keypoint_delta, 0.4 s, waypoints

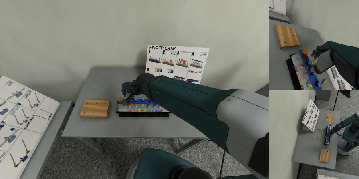R -33 465 331, 0 100 0, -52 0 85, 34, tips 15 22 124, 24 71 125, 6 72 125. Base. Head 22 50. Camera 1428, 0 77 64, 100 0 0

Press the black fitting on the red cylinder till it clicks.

R503428494503501495498501503t500499501i500500500m500500500 B500500500
